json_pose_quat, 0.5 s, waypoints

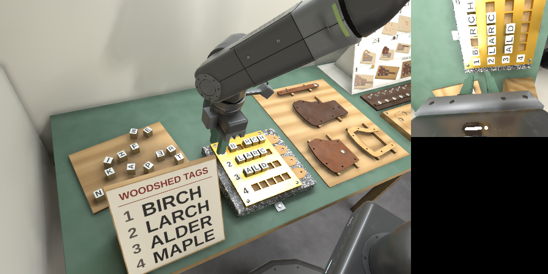R 503 15 84, -1 0 -100, -90 43 1, 26. Base. Camera 300 381 554, 37 -57 -74, -76 -64 10
{"arm": {"position": [0.503, 0.015, 0.084], "rotation": [0.003, 0.534, -0.845, -0.003], "gripper": 0.026}, "base": [0.000, 0.000, 0.000]}

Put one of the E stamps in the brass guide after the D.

{"arm": {"position": [0.600, 0.092, 0.066], "rotation": [-0.001, 0.538, -0.843, -0.004]}}
